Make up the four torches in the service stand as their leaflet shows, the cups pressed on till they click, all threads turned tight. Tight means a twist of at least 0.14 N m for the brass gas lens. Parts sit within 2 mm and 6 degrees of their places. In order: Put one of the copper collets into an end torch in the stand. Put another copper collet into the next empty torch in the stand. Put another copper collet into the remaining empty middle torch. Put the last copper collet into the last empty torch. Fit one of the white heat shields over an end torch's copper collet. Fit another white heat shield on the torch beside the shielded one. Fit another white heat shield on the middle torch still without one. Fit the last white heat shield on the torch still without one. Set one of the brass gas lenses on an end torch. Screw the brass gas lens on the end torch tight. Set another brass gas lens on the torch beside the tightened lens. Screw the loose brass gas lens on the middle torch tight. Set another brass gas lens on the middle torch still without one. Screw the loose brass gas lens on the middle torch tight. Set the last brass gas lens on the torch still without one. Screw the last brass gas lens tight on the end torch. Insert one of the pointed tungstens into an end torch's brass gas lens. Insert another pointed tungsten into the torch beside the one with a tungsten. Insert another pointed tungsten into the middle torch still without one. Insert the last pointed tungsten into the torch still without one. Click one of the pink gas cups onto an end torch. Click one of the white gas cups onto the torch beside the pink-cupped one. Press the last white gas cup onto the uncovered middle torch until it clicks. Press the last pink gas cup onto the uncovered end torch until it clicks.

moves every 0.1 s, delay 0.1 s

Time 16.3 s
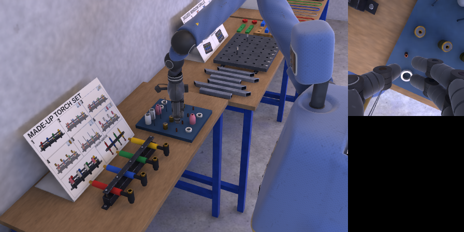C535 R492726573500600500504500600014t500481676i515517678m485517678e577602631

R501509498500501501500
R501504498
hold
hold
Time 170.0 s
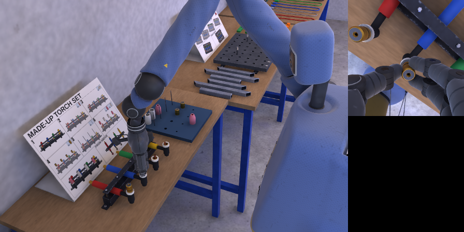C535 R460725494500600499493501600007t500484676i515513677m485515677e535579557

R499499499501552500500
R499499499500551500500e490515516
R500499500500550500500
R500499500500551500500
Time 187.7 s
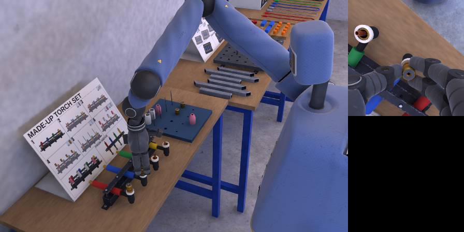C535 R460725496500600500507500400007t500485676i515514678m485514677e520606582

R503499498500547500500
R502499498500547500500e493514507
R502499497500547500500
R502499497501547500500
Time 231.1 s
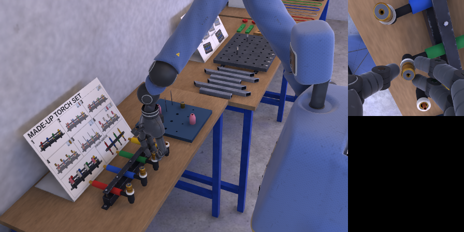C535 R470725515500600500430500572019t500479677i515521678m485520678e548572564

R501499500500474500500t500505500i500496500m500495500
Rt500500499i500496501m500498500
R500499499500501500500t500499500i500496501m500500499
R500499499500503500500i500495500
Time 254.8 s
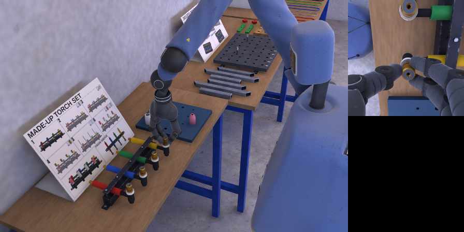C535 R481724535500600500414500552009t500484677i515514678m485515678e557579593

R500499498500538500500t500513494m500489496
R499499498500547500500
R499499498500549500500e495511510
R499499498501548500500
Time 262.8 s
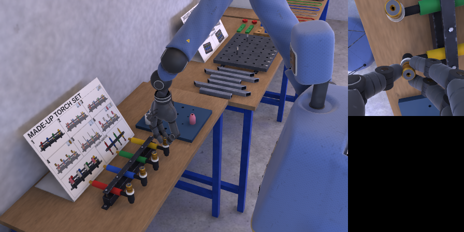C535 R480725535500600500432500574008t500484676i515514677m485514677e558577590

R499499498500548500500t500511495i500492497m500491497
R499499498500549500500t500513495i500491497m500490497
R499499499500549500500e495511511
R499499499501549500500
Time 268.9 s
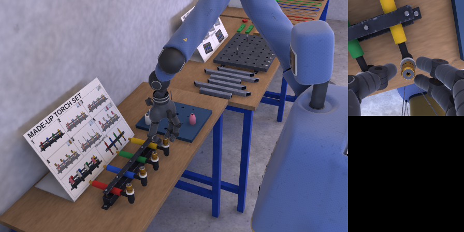C535 R479725535500600500568499573027t500475677i515524678m485525678e553588600

R502499498499452500500e505490492
R502499499500452500500
R502499499500451500500
R501499498500451500500e504492491
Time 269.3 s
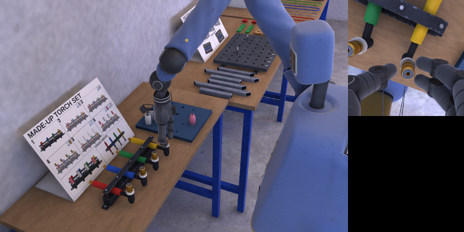C535 R480725535500600500503500600027t500475677i515524678m485525678e555583596

R501499499500452500500t500505500i500495500m500495500
R502498499500452500500e504491490
R502498500500453500500t500505500m500495500
R502499499500456500500t500505500i500495500m500495500
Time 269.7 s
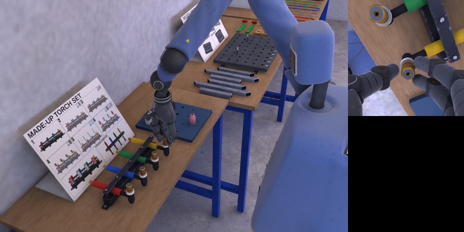C535 R480725535500600500437500577019t500479677i515520678m485521678e557579591

R501499500500464500500t500505500i500495500m500495500e502495492
R500499500500481500500t500505500i500495500m500495500
R500499498500496500500t500505500i500499500m500494500
R500499498500502500500t500502499i500499499m500499499
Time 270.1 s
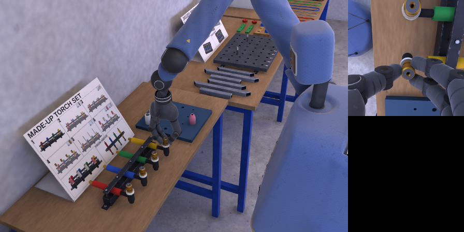C535 R481725535500600500411500546011t500483677i515516678m485516679e559576588

R500499498500504500500t500506497i500495498m500495498
R500499498500509500500t500510495i500491497m500492496
R500499498500517500500i500492498
R499499498500531500500e496507508
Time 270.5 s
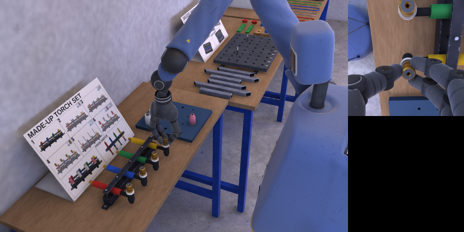C535 R481725535500600500416500554008t500484676i515515678m485514678e558577589

R499499498500543500500t500510496i500492497
R499499498500548500500t500512495m500493497
R499499498500549500500t500513495i500490496m500492497e495511512
R498499498500549500500
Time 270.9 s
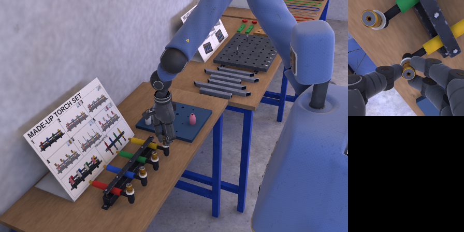C535 R480725535500600500464500593007t500485676i515515678m485514677e557580593

R498498498501548500500
R499499499501548500500e495510511
R499499499500549500500
R499499500500551500500e496511512
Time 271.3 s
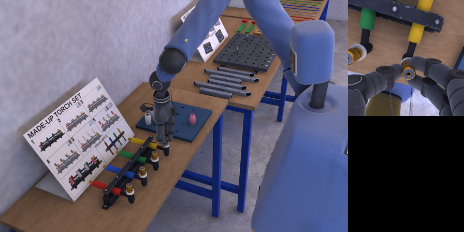C535 R480725534500600500534500594007t500485676i515515678m485513677e554584597

R499499500500551500500
R499499500501551500500e496511510
R500499501501550500500
R500499501501549500500e497511511
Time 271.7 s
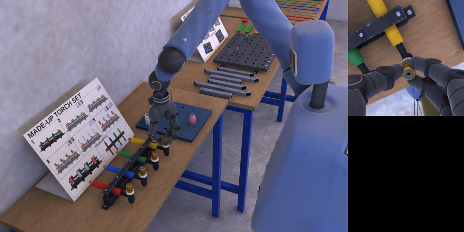C535 R479725535500600500589500545007t500485676i515515678m485513677e553589602

R500499501500549500500
R501499501500549500500e497511511
R501499501500548500500
R502499500501548500500e496510508
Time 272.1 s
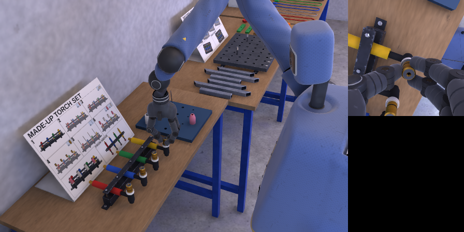C535 R479725536500600500597500475007t500485676i515515678m485513677e552594606

R502499500501549500500
R502499500500549500500e498510508
R503499500500548500500
R503499499500548500500
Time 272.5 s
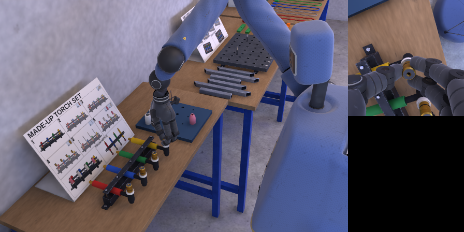C535 R479725536500600500556500417007t500485676i515515678m485513677e551598610

R503499499500548500500e497510508
R503499498500548500500
R503499497500548500500e496510506
R503499498500549499500
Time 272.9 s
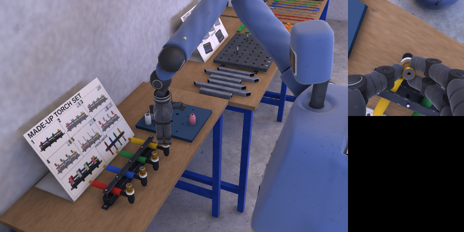C535 R480725536499600500488500401007t500485676i515515678m485513677e550602613

R502499497500548500500e496510506
R502499497500548500500
R502499496500548500500e496509505
R501499496500549500500e496509504
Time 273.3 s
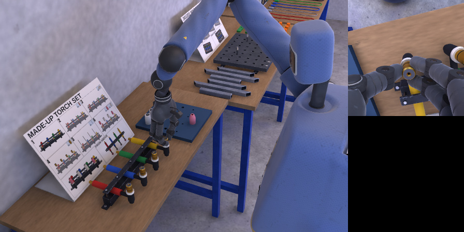C535 R480725536500600500426500433007t500485676i515515678m485513677e548605616

R501499496500549500500e496510504
R501499496500548500500e496511505
R500499496500542500500e496509504
R500499497500525500500
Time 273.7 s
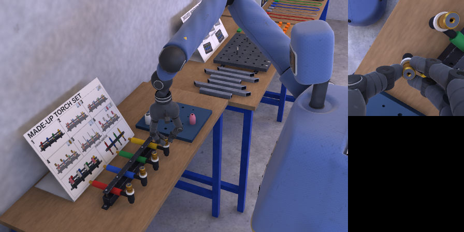C535 R481725536500600500400500498007t500485676i515515678m485513677e547609618

hold
hold
R500499498500501500500t500512495i500491497m500494498
R500499498500500500500t500505498i500496499m500497499
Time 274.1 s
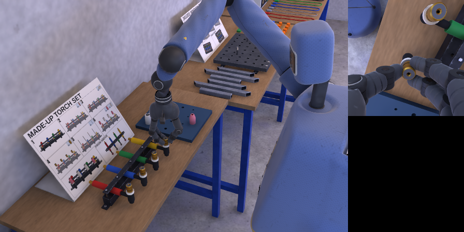C535 R481725535500600500401500512007t500485676i515515678m485513677e546610618

R500499498500486500500t500499500i500501500m500501500
R500499499500469500500t500498500i500502500m500502500
R500499499500458500500t500497500i500503500m500503500e503493497
R500499499500454500500t500496500i500504500m500504500
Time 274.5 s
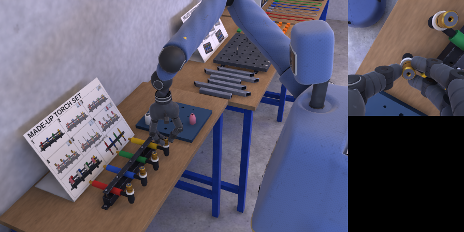C535 R481725536500600500401500484010t500483677i515517678m485514677e546610618

R500499499500452500500t500492500i500508500m500509501e504492496
R500499500500452499500i500506500m500510500
R499498501501453500500m500507500
R499498500500453500500i500501500m500502500e503492496
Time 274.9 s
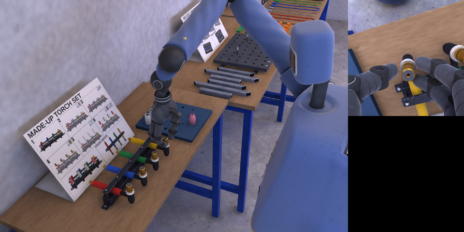C535 R480725536500600500435500424026t500475677i515524678m485523678e548606616

R499499499500452500500
R499499499500451500500e503492494
R499499499500451500500
R499499499500451500500e503492494
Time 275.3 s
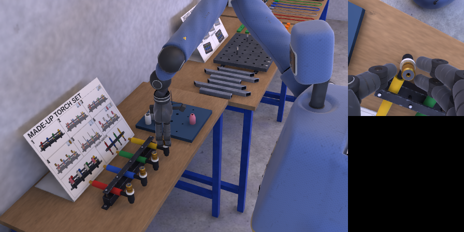C535 R480725536500600500491500400027t500474677i515524678m485524678e549602613

R499499498500451500500
R498498497500450500500e502491493
R499499498500450500500
R499499498500451500500e503491493
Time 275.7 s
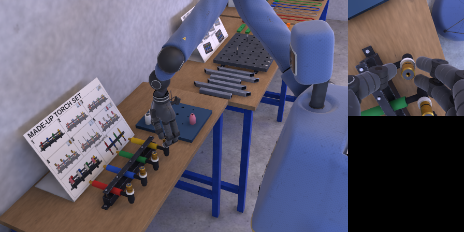C535 R479725536500600500568500426027t500474677i515524678m485524678e550598610

R500499498500451500500
R500498497500451500500e503490492
R500499497500450500500
R500499497500450500500e503490492
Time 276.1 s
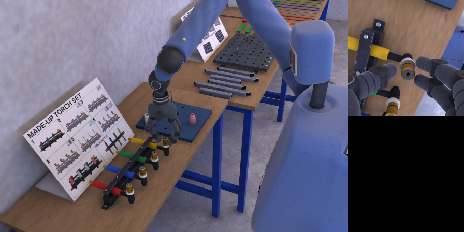C535 R479725536501600500600499490027t500474677i515524678m485524678e551594606

R500499497500450500500
R501499497500451500500e504491492
R501499498500451500500
R501498498500450500500e505490492
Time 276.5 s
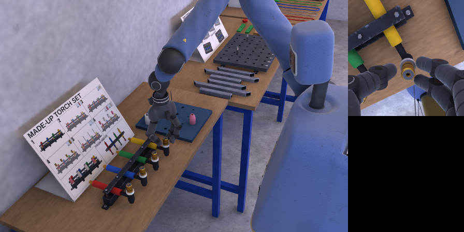C535 R479725535500600500580499560027t500474677i515524678m485524678e552589602

R502499498500450500500
R502499497499451500500e504490492
R502499498500451500500
R502498499500450500500
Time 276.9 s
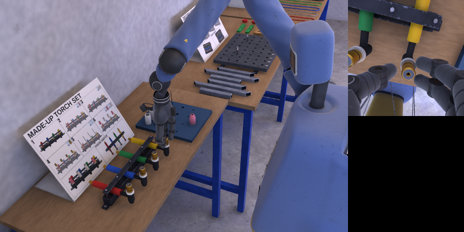C535 R480725535500600500520500598027t500474677i515524678m485524678e554585597

R502499499500450500500t500505500i500495500m500496500e505492491
R502499499500450500500
R502499499500452500500t500505500i500495500m500496500e504491490
R501498500500456500500t500505500i500495500m500496500
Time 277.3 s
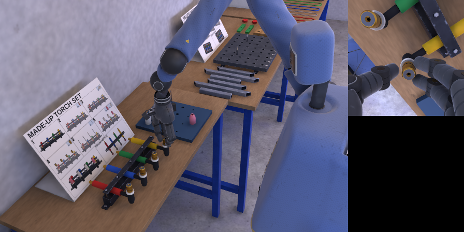C535 R480725535500600500448500586020t500479677i515520678m485521678e556580593

R501499499500464500500t500505500i500495500m500496500
R501499499500480500500t500505500i500495500m500496500
R500499499500495500500t500505500i500498500m500495500
R500499499500502500500t500500499i500500499m500495500
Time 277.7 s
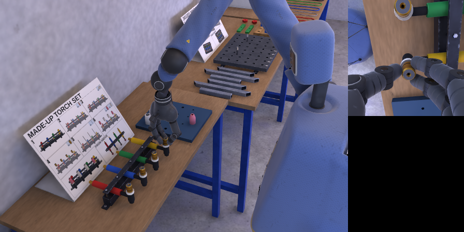C535 R481725535500600500418500557011t500483677i515516679m485517678e558578590

R500499499500504500500t500505498i500496498m500498499
R500499499500508500500t500511495i500491497m500494497e499501501
R500499498500515500500t500514494i500489496m500493496
R499498498500530500500t500514494i500490497m500492497
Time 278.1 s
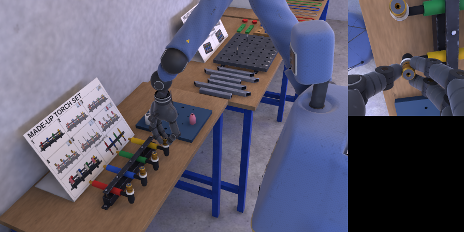C535 R481725535500600500423500564008t500484676i515514678m485515678e558578590

R499498498500542500500t500514494m500491497e496510511
R499499499500548500500t500516493i500489496m500490496
R499498499500550500500t500517492i500488495m500489495e495511512
R499498499501551500500
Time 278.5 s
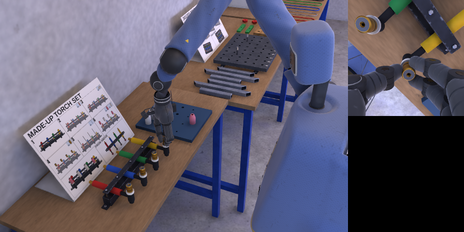C535 R480725535500600500475501597007t500485676i515514678m485515677e556581594

R499499499501551500500m500489496
R499498499500551500500e496512512
R499498500500551500500
R500498500500550500500e496511511
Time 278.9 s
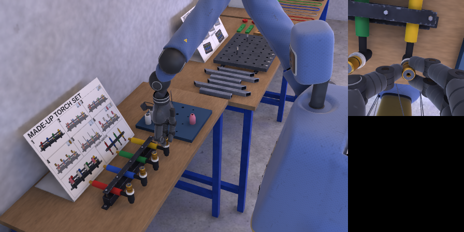C535 R479725535500600500548500588007t500485676i515513677m485515677e554586599

R500498500501550500500
R500499500501551500500e496511510
R500498500500551500500
R501498500500551500500e497511511
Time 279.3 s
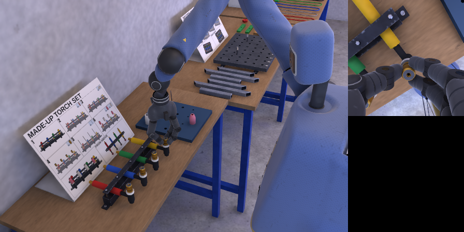C535 R479725535500600500595500532007t500485676i515513677m485515677e552590603

R501499500500550500500
R501498500501549500500
R501498500501548500500e497510509
R502499499500548500500
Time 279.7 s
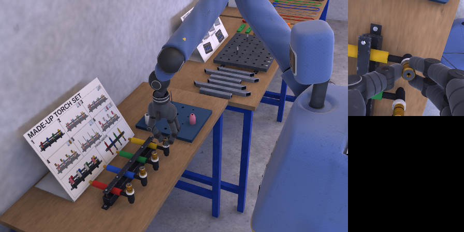C535 R479725536500600500592500460007t500485676i515513677m485515677e551595608

R502499499500548500500e498510509
R502498499500549500500
R502498498501546500500e497509507
R501499499500530500500
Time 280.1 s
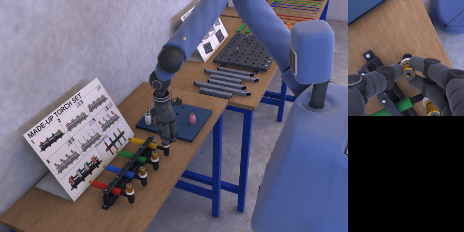C535 R479725536500600500543500410006t500485676i515513677m485514677e550599611

R501498498500512500500
hold
hold
R501498498500513500500
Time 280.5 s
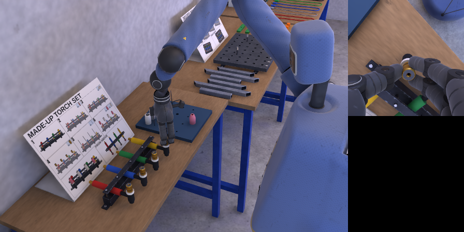C535 R480725536500600500525500403006t500485676i515513677m485515677e550601613

R501499498500528500500t500517493i500490496m500489495e498505503
R501499498500539500500
R502498498501545500500
R502498498501548500500e497510506
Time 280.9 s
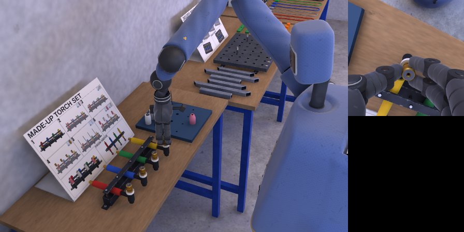C535 R480725536500600500482500402006t500485676i515513677m485515677e549602614

R501498497500548500500
R501498497500548500500e498510507
R501499497500548500500
R501499497500548500500e497509506
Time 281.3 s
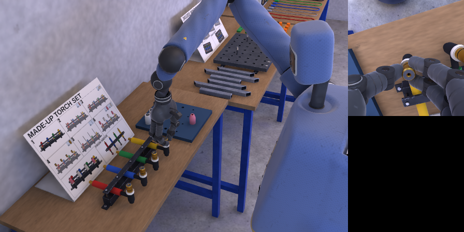C535 R481725536500600500422500437006t500485676i515513677m485516677e548606616

R500498498500547500500i500492497m500486495
R499498498500544500500e497508505
R499499499500539500500i500495498m500484494
R499498500500524500500
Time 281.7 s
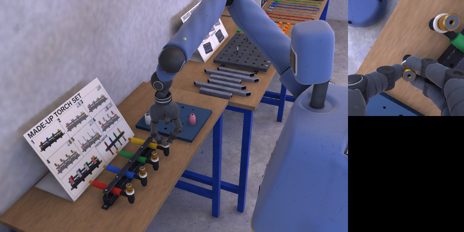C535 R481725535500600500400500498005t500486676i515508676m485517678e546609618

hold
Ri500499500m500483493
hold
Rt500512495m500487495
Rt500504498i500500499m500495498
Rt500499500i500501500m500501500
